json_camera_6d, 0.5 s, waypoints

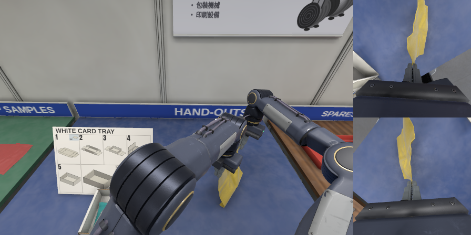R 280 123 718, -14 87 48, -74 -41 54, 2. L 154 204 604, 0 80 60, 74 41 -53, 1. Base. Camera 1511, 0 -80 -61
{"right": {"position": [0.280, 0.123, 0.718], "rotation": [-0.660, 0.278, -0.698, -0.739, -0.408, 0.536], "gripper": 0.002}, "left": {"position": [0.154, 0.204, 0.604], "rotation": [0.671, -0.446, 0.592, 0.741, 0.406, -0.534], "gripper": 0.001}, "base": [0.000, 0.000, 0.000]}

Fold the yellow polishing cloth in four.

{"right": {"position": [0.257, 0.128, 0.747], "rotation": [-0.660, 0.277, -0.699, -0.739, -0.408, 0.536], "gripper": 0.000}, "left": {"position": [0.131, 0.208, 0.633], "rotation": [0.671, -0.447, 0.592, 0.742, 0.407, -0.533], "gripper": 0.000}, "base": [0.000, 0.000, 0.000]}
